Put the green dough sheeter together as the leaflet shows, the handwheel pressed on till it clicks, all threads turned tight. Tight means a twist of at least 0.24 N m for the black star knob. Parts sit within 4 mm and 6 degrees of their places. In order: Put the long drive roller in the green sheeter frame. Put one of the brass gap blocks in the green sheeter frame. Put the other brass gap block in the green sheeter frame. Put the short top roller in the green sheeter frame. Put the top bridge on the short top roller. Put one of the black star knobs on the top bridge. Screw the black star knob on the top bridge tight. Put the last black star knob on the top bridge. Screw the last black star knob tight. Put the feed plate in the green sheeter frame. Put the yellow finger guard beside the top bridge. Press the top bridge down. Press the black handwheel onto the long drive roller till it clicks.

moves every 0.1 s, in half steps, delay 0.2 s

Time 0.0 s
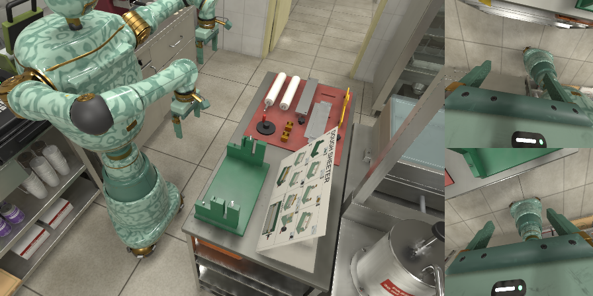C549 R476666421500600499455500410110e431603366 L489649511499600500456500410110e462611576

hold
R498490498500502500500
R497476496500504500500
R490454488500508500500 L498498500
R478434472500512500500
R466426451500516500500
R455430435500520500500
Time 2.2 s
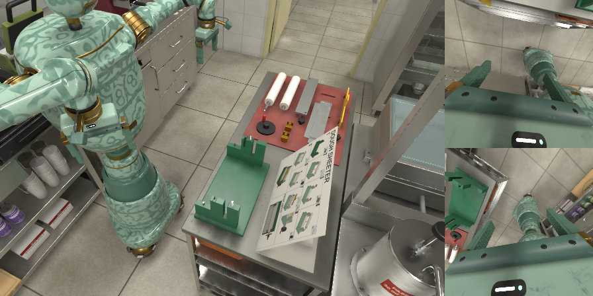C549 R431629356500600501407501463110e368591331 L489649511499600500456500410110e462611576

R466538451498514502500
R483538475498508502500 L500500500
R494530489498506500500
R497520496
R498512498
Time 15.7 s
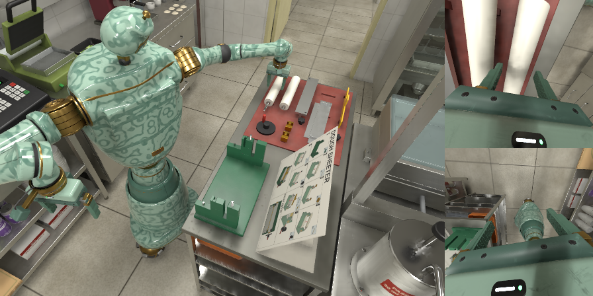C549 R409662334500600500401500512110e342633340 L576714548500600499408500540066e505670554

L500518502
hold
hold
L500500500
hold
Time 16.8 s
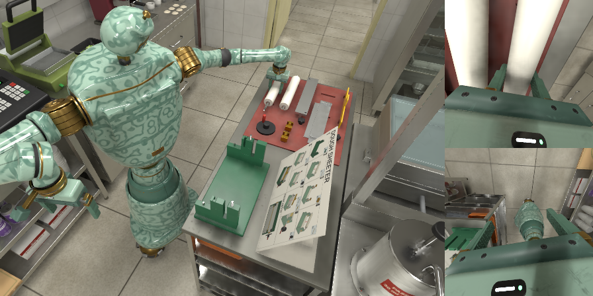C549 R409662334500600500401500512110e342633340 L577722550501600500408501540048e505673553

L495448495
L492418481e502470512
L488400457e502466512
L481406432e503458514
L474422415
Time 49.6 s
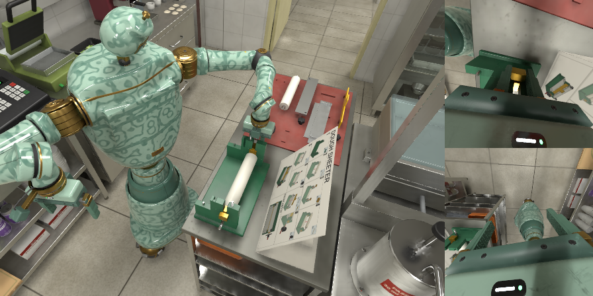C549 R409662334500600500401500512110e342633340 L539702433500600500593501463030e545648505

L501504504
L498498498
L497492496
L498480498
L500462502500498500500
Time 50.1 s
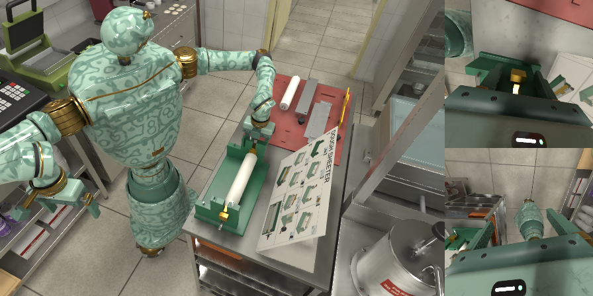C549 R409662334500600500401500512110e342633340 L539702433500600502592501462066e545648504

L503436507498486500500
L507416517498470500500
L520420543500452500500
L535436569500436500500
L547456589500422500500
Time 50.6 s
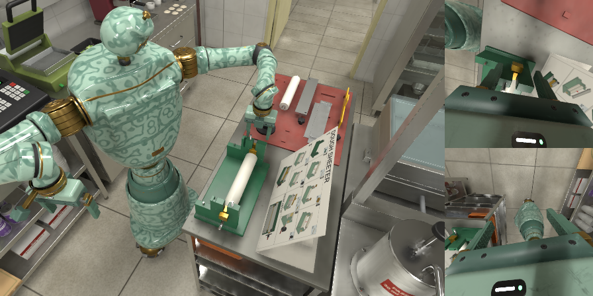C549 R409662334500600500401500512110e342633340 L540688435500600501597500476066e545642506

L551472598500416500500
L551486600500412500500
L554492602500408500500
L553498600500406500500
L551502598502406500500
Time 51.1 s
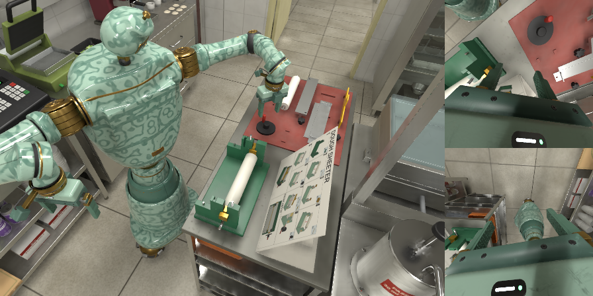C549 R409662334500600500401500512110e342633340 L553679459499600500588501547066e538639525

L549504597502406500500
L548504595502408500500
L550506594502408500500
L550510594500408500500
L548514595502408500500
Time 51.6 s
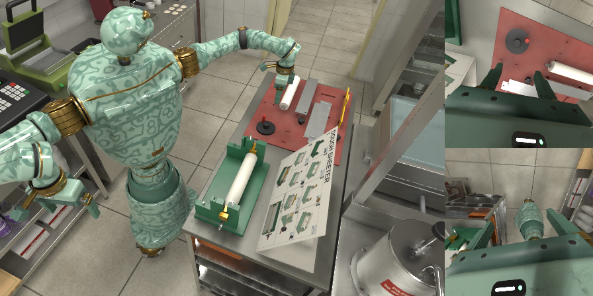C549 R409662334500600500401500512110e342633340 L566679484499600500523500597066e528642541

Re500500498 L551516598502408500500e478512522
L551520598502410498500e483512519
L551528596502414498500e486508515
L546542593502420500500e490504512
L542556582502426500500e495504507
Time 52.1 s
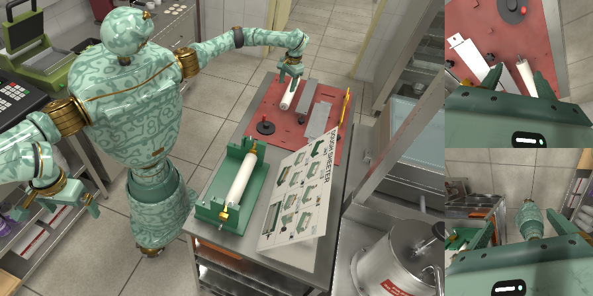C549 R409662334500600500401500512110e342633340 L579683509499600499443500582066e522645548

L529564560502440500500e497504505
L516562534502458498500e497504505
L507546513502478498500e497504505
L501532504502492498500e498504502
L500518500e500502502
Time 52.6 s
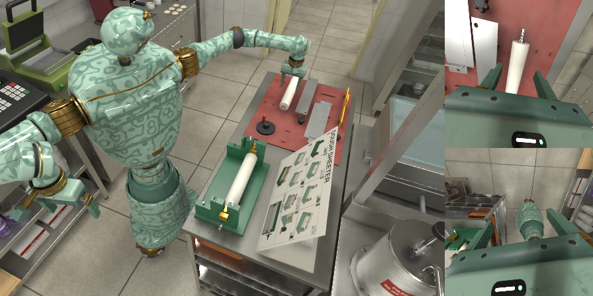C549 R409662334500600500401500512110e342633340 L587698524499600500409499541066e520646549

L500510500e500500500
L500504500500500500500e500500500
Le500500500
hold
hold
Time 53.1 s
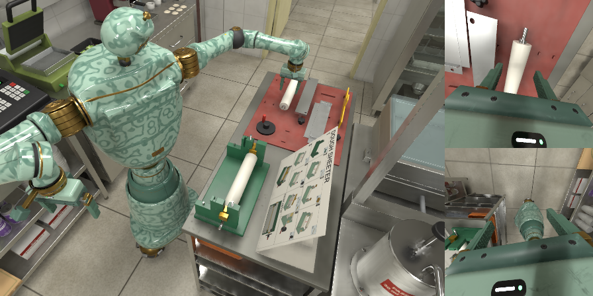C549 R409662334500600500401500512110e342633340 L587702524499600500408499539066e520646549

hold
hold
L500500498
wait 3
L503504507
L508512519
L515524536
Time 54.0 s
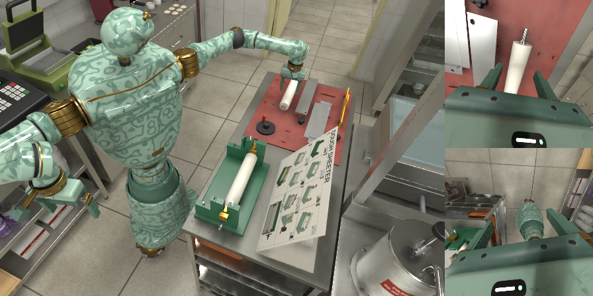C549 R409662334500600500401500512110e342633340 L587702524499600500408499539066e520646549

L520534551
L527546566
L530552572500500498500
L525556558
L516554540
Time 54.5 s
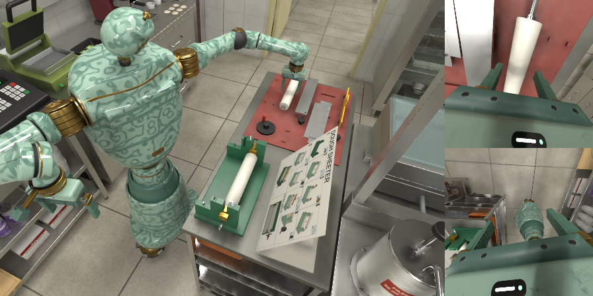C549 R409662334500600500401500512110e342633340 L592709534499600500408499539066e522646547

L508542521502502498500
L501528508
L500514502
hold
hold
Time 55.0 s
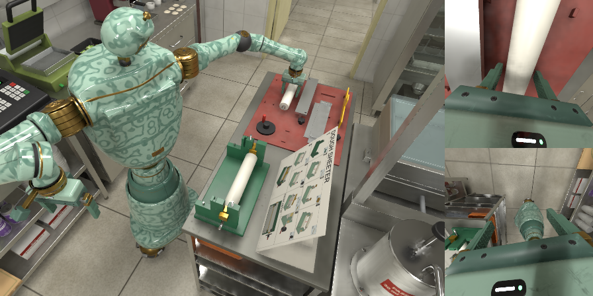C549 R409662334500600500401500512110e342633340 L596722544500600500408500540066e526647543

hold
L500498500500500500460
L500500500500500500460
L500500500500500500460
L498500500500500500490
L498492500500500500490
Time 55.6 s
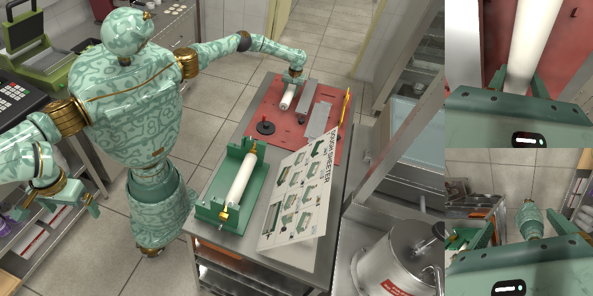C549 R409662334500600500401500512110e342633340 L596722544500600500408500540047e526647543

L498476500500500500490
L497450493
L490422481
L481406463
Re500500498 L470410438e474504525
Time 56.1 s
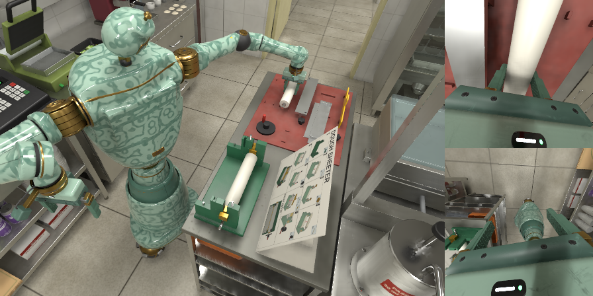C549 R409662335500600500401500512110e342633340 L595716543500600501408500540048e525647544

L463424420
L459436410498500500500
L454444407
L454450405500500500500
L453454401
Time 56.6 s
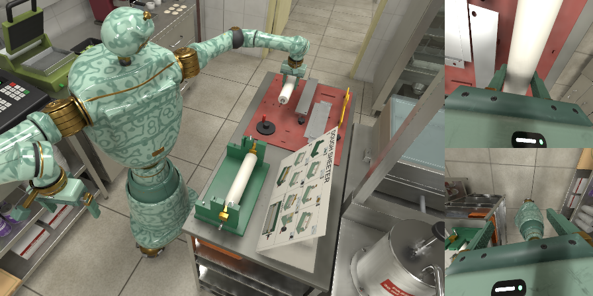C549 R409662334500600500401500512110e342634340 L587697525501600501408500539048e519646550

L453456401
L451458401
L451460399
L451460399
L451462399500500500500
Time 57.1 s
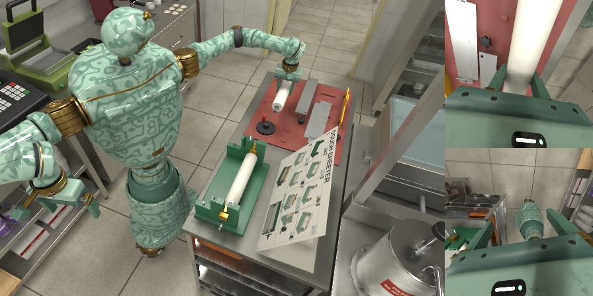C549 R409662334500600500401500512110e342634340 L575687500501600502408500538048e521644548

L450462397
L450464397
Re500500502 L450464397500502502500e544482439
Re500500502 L448466398e542476433
Re500500502 L448466398e539472428
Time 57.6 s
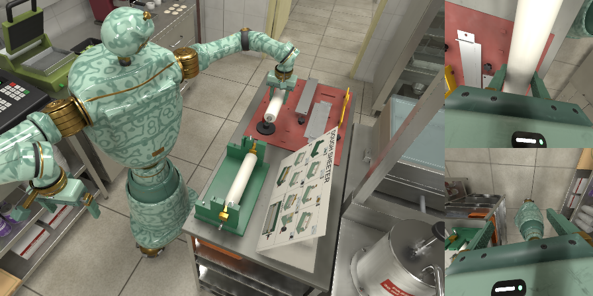C549 R409662334500600500401500512110e342634340 L562680474501600503407500538048e530642538

L448468398e538474422
L448466398e535470416
L449468400500500500500e530468411
L449470400e523468406
L449472400e515468404
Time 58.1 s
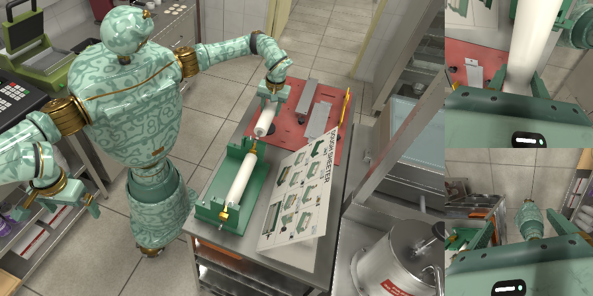C549 R409662334500600500401500512110e342634340 L550673448500600504408499538048e541635518

L447472400500502500500e508466399
L449474400e501468398
L449478400e495474395
L448482398500500498500e487476397
L446490398e481482396
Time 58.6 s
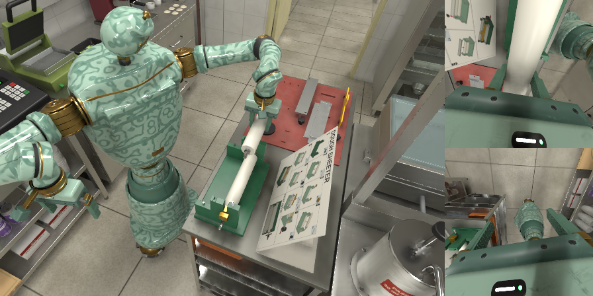C549 R409662334500600500401500512110e342634340 L537667421501600505408499538048e544627492

L449500400e475492401
L458520416e479510419
Re496492503 L468542439e487528439
L481554465e496538468
L492558487e501536486
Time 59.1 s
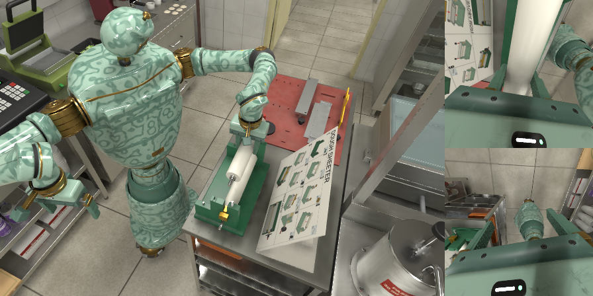C549 R409662334500600500401500512110e342634340 L525670397501600506408499538048e540625465

L498550498
L498534502
L498518502
L498508502
hold
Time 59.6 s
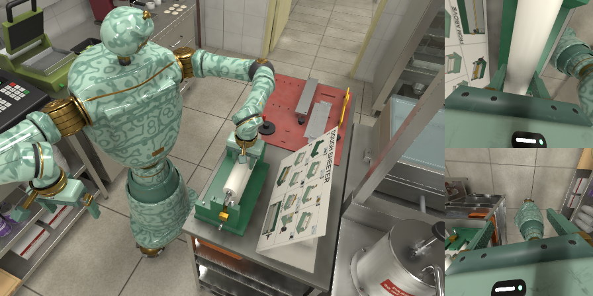C549 R409662334500600500401500512110e342633340 L523684394501600505408499538048e540634461

hold
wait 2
L500494500
L500496500
L498504498502500500500
L496512499
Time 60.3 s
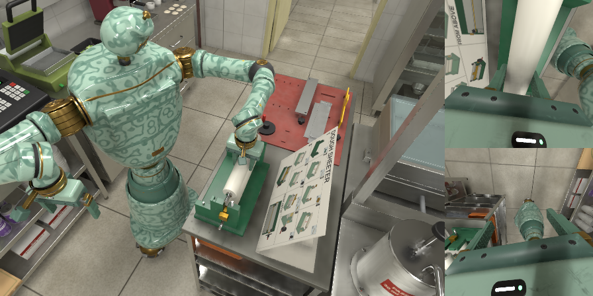C549 R409662334500600500401500512110e342633340 L524685394501600505408499538048e540635461

L498512498
L498508500
L497502496
L495498495
L495498495496500503500
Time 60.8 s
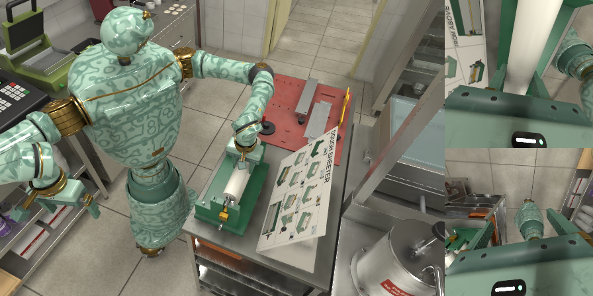C549 R409662334500600500401500512110e342633340 L523689393501600506408499538048e540638460

L498504498494500503500
L498510502494500503500
L498514502496500501500
L498514502
L500512502498500500500
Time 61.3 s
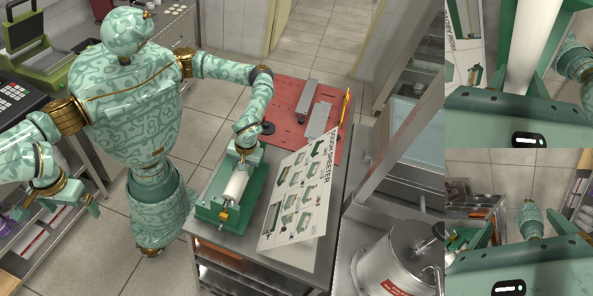C549 R409662334500600500401500512110e342633340 L523692392499600503408498538048e540640461

hold
L500496502
hold
hold
L500500502502500500500
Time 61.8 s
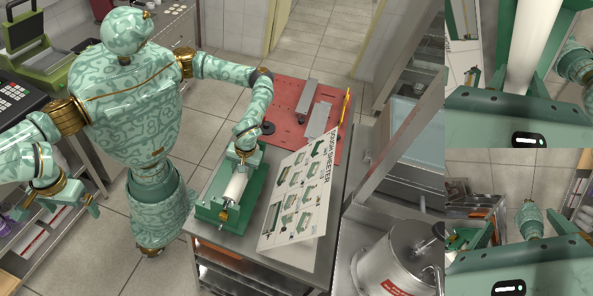C549 R409662334500600500401500512110e342633340 L523695392499600501408499538048e541643462

L501508504504500497500
L501514504
L500512502
L500506500
L500500498
L500500498500500500500
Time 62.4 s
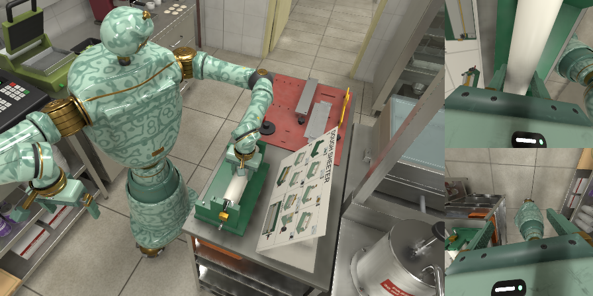C549 R409662334500600500401500512110e342633340 L523699392500600503408499538048e540645461

L500500500498500500500
L500502502
hold
hold
L500506502498500502524
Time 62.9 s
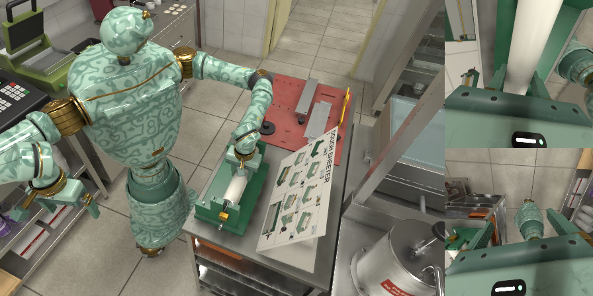C549 R409662334500600500401500512110e342633340 L523699392500600502408499538048e541645461

L500504500
L500502500
L498492498
L498480500
L498464500
L498438502
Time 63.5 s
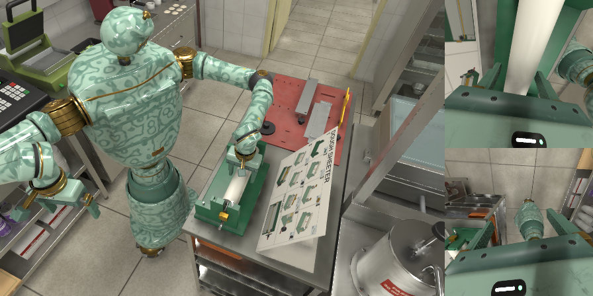C549 R409662334500600500401500512110e342633340 L523700392499600501408498538072e541646462

L498418500
L498420500
L498438500
L500468502
L500494502
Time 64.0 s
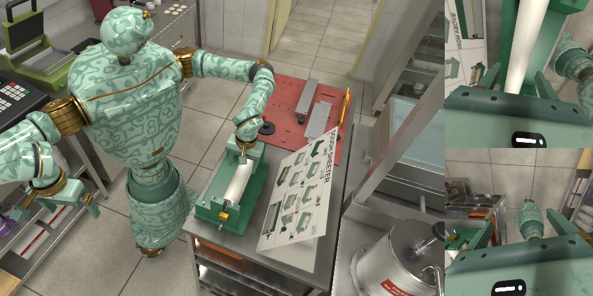C549 R409662334500600500401500512110e342633340 L523684392499600501408499538072e540635462

L500508500
L500510500
hold
hold
hold
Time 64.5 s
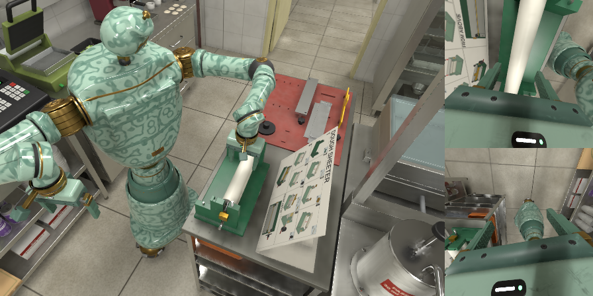C549 R409662334500600500401500512110e342633340 L523681392499600501408498538072e540633461

B499503496
B497510486
B493520471
B490531456
B488540443
B487545436
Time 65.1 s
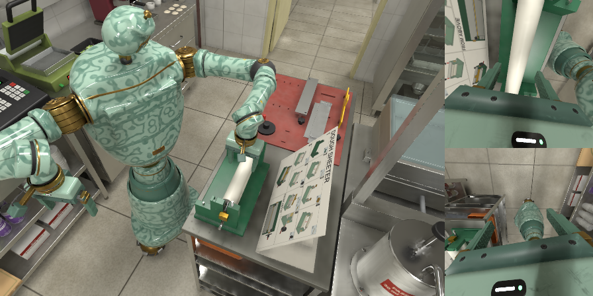C549 R405662338500600500401500516110e339633347 L522681391499600501409498542072e542634460

B486548432
B487548432
B487545435
B488539444
B490531456
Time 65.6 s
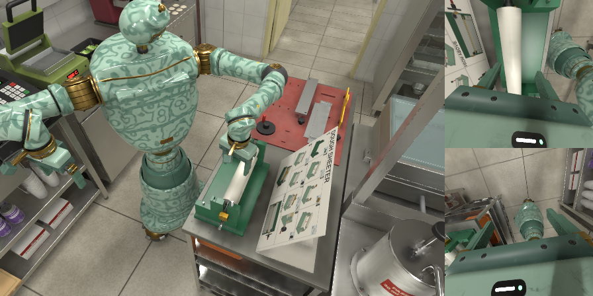C549 R392662361500600500407500536110e328633387 L517681389499600501420498560072e552634450

B493521470
B497510486
hold
hold
hold
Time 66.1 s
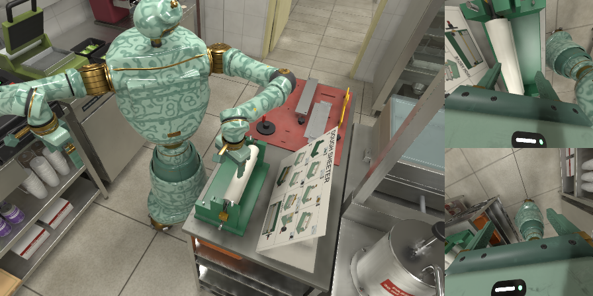C549 R385662380500600500414500551110e326633412 L513681387499600501431498572072e556634444

hold
hold
L500500500
hold
hold
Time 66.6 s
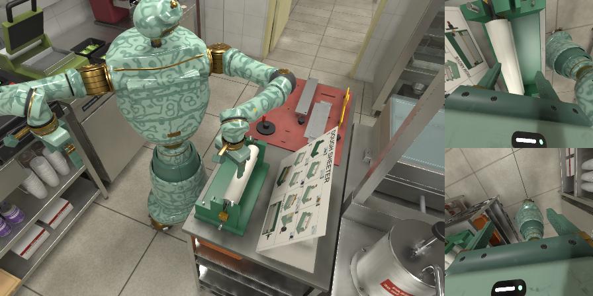C549 R385662380500600500414500551110e326633412 L513681387499600502431498572072e556634444

L504484502
L513468505500498500500
L538454517500496500500
L566452530500496500500
L588460544500494500500
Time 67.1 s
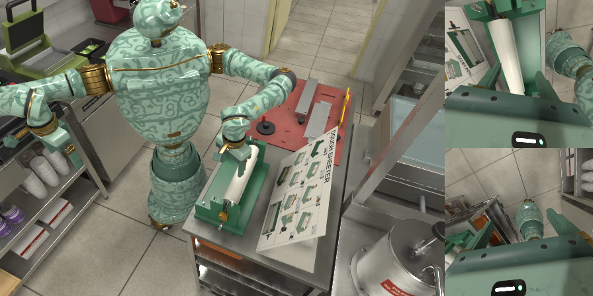C549 R385662380500600500414500551110e326633412 L514678387499600501430498572072e557632444

L595474554500494500500
L595484561500494500500
L593490565500494500500
L591496569502492499500
L588500573502492499500
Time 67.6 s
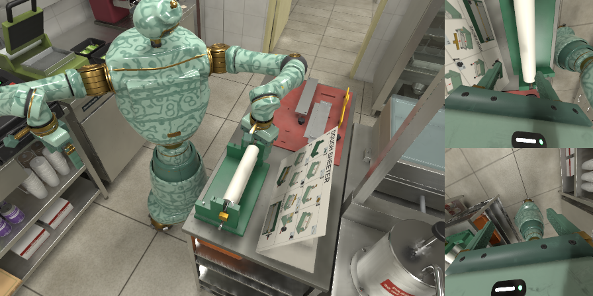C549 R385662380500600500414500551110e326633412 L535669399499600501427499568072e569628461

L586504577502492499500
L583506579502492499500
L581506583502492499500
L577508585500492500500
L574510587500492500500
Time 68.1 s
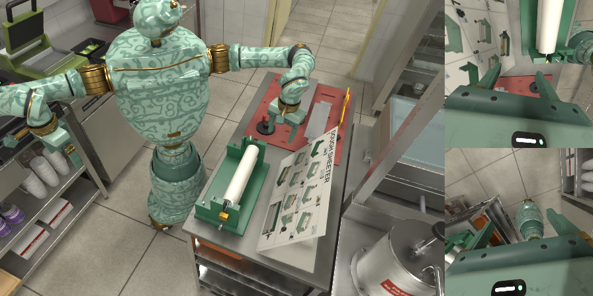C549 R385662380500600500414500551110e326633412 L558670418499600500422499563072e578632485

L572510589502492499500
L569510591502492499500
L566512593502490499500
L563514595502490499500
L560514599502492499500
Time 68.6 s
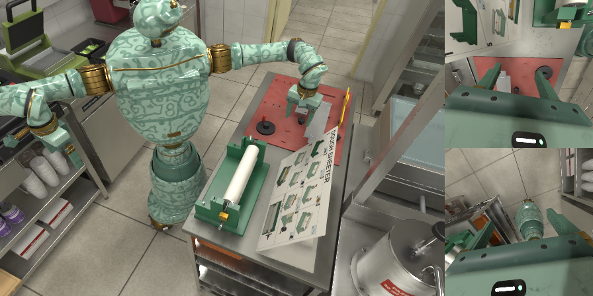C549 R385662380500600500414500551110e326633412 L578672441499600500418499557072e579638510

L556516600502492499500
L553518599500492500500
L549518600500492500500
L547520604502492499500
L540522606502492499500e457506568
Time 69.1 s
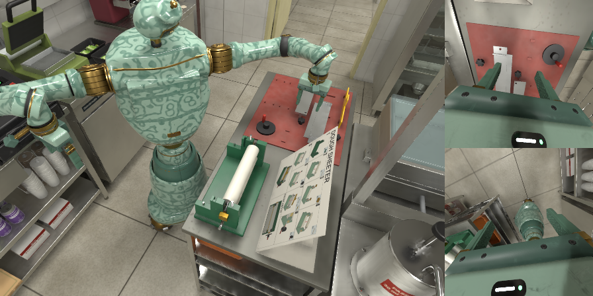C549 R385662380500600500414500551110e326633412 L593676466499600499414499551072e573645531

L538526605502492499500e456500566
L534528607502492499500
L528532605500494500500
L520544600500494500500
Re498500501 L514552592502494499500e457546536
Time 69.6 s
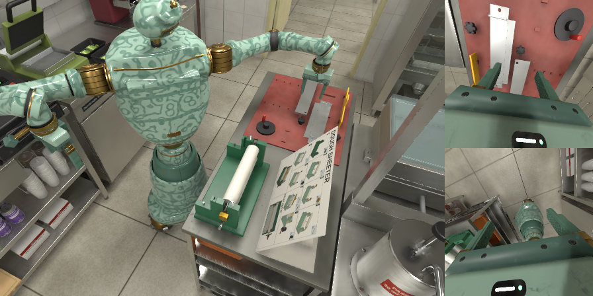C549 R385662380500600500414500551110e326633412 L604682493499600499410500544072e562648549

L507556568502494499500e465548524
L503554539e475544512
L500542517
L501528504
L500518500
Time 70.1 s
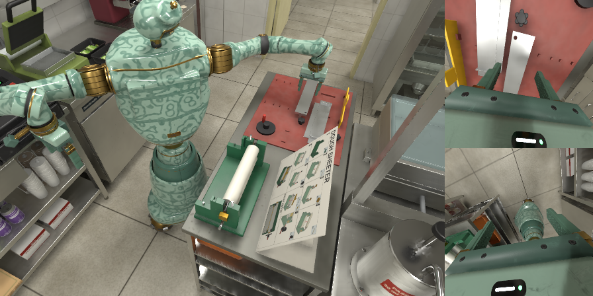C549 R385662380500600500414500551110e326633412 L607696514499600499408500540072e552659557

L500510500
hold
hold
hold
L503504508500500500495
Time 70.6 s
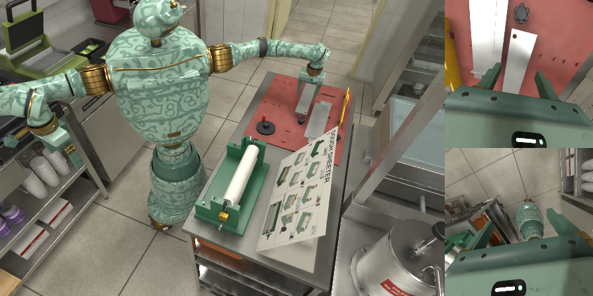C549 R385662380500600500414500551110e326633412 L607700514500600500408500540072e551662557

L508510519
L516520538
L524528556500498500500e489532498
L530538572e487542495
L533544577e490542490
L527550564e493542486
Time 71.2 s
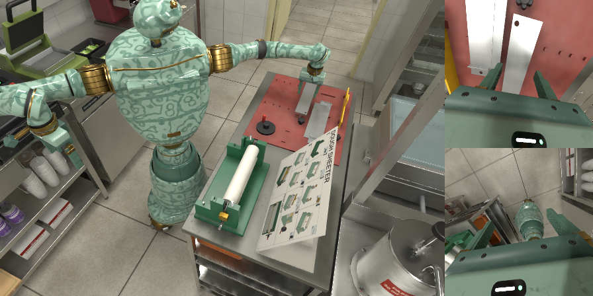C549 R385662380500600500414500551110e326633412 L610704521499600499408500540067e550665557

L518552544
L509542520
L503528508
L498514501
hold
